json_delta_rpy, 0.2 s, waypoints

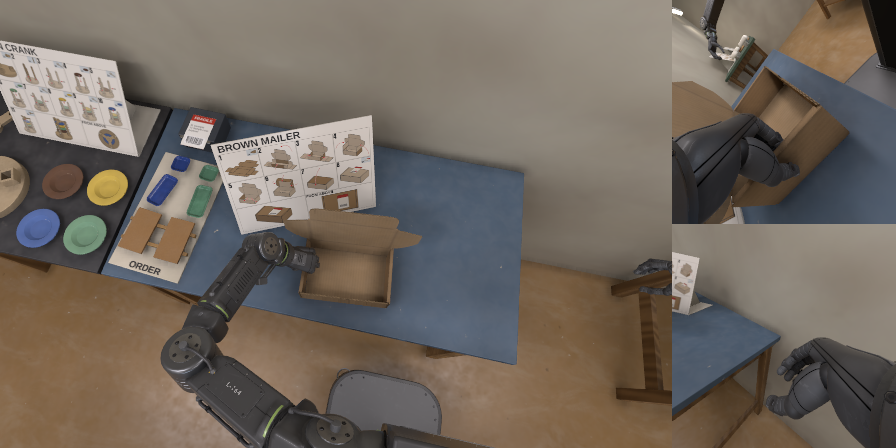R 547 -461 191, -7 50 -86, 97 25 7, 28, tips 13 19 104, 18 60 105, 4 60 105, -10 60 103, -23 62 92. L 442 357 49, 13 1 -99, -4 100 0, 4, tips 14 -27 105, 20 -44 106, 3 -44 104, -10 -44 102, -23 -43 92. Base. Camera 191 230 1098, 35 7 -93, 21 -98 1

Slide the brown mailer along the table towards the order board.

{"right": {"position": {"x": 0.1, "y": 0.1, "z": 0.0}, "thumb": {"thumb_x": -0.1, "thumb_y": 0.7, "thumb_z": 0.4}, "index": {"index_x": 0.0, "index_y": 0.2, "index_z": 0.0}, "middle": {"middle_x": -0.5, "middle_y": 0.3, "middle_z": 0.4}, "ring": {"ring_x": 0.0, "ring_y": -0.1, "ring_z": 0.0}, "little": {"little_x": 0.1, "little_y": -0.2, "little_z": 0.0}}, "left": {"position": {"x": 0.4, "y": 46.9, "z": 0.4}, "rotation": {"roll": 0.2, "pitch": 0.0, "yaw": 0.1}, "grip": 0.00, "thumb": {"thumb_x": -1.2, "thumb_y": -24.0, "thumb_z": -9.9}, "index": {"index_x": -4.0, "index_y": 15.0, "index_z": -7.0}, "middle": {"middle_x": 0.3, "middle_y": 3.8, "middle_z": -2.0}, "ring": {"ring_x": -0.2, "ring_y": 1.3, "ring_z": -0.4}, "little": {"little_x": 2.0, "little_y": 2.0, "little_z": -1.0}}, "base": {"forward": 0.1, "left": 0.0, "turn_left": 0.0}}
